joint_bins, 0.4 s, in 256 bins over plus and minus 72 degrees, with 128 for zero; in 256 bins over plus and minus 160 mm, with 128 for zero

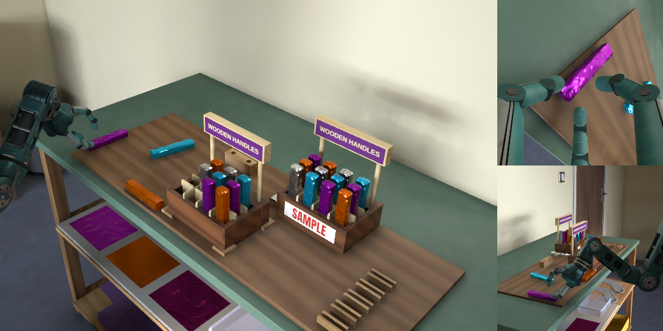R joints -55 13 116 22 -94 81, 359 397 62, 60 35 -72, 74 -58 35, 45, tips 0 -31 152, 26 15 152, -27 15 153. Torso joints 607. Base. Camera 436 -1001 834, 23 80 -55, 96 -26 2

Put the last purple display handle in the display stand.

129 127 120 128 136 124 79 128 128 128 128 128 128 128 128 128 128 128 128 128
